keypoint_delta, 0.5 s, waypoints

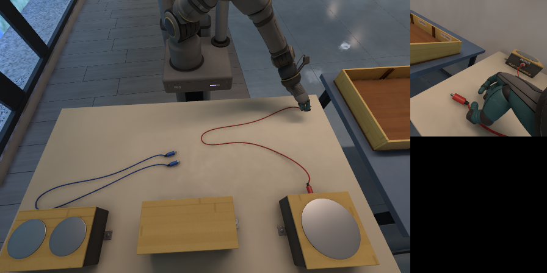R 370 578 476, 41 91 10, 24 0 -97, 12, tips 15 22 90, 14 57 91, 5 36 62. Base. Camera 610, -2 86 51, 100 2 0

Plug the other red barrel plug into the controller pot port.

R526522503496500510502501502t500499500i500501500m500500500
